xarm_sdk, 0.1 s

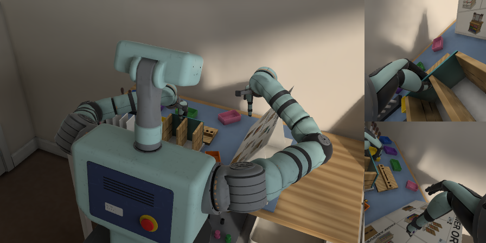R 618 -98 1042, 8 4 -100, 90 42 8, 81, tips 13 -10 103, 18 89 104, 3 90 105. L 608 163 904, 2 -10 -99, -100 0 -2, 0, tips 12 -35 104, 17 -46 105, 3 -47 105. Base. Camera -564 -361 1799, 75 34 -58, 42 -91 2
right.set_servo_cartesian([618.5, -97.5, 1041.6, 175.2, 0.0, 115.2])
right.set_gripper_position(850)
right.move_thumb(12.7, -10.4, 103.3)
right.move_index(17.8, 89.1, 104.2)
right.move_middle(3.4, 89.6, 105.2)
left.set_servo_cartesian([607.6, 162.9, 904.1, -178.7, -5.6, -89.9])
left.set_gripper_position(0)
left.move_thumb(11.6, -34.6, 104.4)
left.move_index(16.7, -46.2, 105.2)
left.move_middle(3.4, -46.8, 104.9)
base.move(0.0, 0.0, 0.0)

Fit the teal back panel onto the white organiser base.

right.set_servo_cartesian([618.4, -97.5, 1041.7, 175.2, 0.1, 115.2])
right.move_thumb(12.6, -10.2, 103.3)
right.move_index(17.8, 89.0, 104.3)
right.move_middle(3.4, 89.4, 105.3)
left.set_servo_cartesian([607.3, 163.0, 903.4, -178.7, -5.6, -90.0])
left.move_thumb(11.6, -33.4, 104.5)
left.move_index(16.7, -47.3, 105.1)
left.move_middle(3.4, -47.8, 104.9)
base.move(0.0, -0.1, 0.0)
